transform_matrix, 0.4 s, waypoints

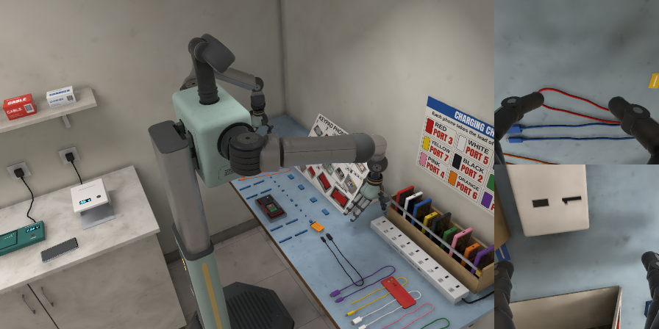R 582 -228 901, -11 -6 -99, -99 3 11, 126, tips 0 -75 145, 23 103 129, 0 74 147, -23 103 129. L 458 505 925, 0 1 -100, 100 -1 0, 63, tips 0 41 139, 23 -103 129, 0 -40 141, -23 -102 129. Base. Camera -286 -1141 2066, 29 75 -59, 90 -43 -10
right matrix: -0.021 -0.993 -0.113 0.582 -0.998 0.027 -0.056 -0.228 0.058 0.112 -0.992 0.901; gripper: 0.126; thumb: 0.000 -0.075 0.145; index: 0.023 0.103 0.129; middle: 0.000 0.074 0.147; ring: -0.023 0.103 0.129
left matrix: 0.011 1.000 0.000 0.458 1.000 -0.011 0.008 0.505 0.008 0.000 -1.000 0.925; gripper: 0.063; thumb: 0.000 0.041 0.139; index: 0.023 -0.103 0.129; middle: 0.000 -0.040 0.141; ring: -0.023 -0.102 0.129
base: 0.000 0.000 0.000

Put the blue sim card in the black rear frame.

right matrix: -0.020 -0.993 -0.112 0.589 -0.998 0.026 -0.057 -0.230 0.060 0.111 -0.992 0.890; thumb: 0.000 -0.076 0.145
left matrix: 0.011 1.000 0.000 0.457 1.000 -0.011 0.008 0.506 0.008 0.000 -1.000 0.925; gripper: 0.064; middle: 0.000 -0.040 0.142
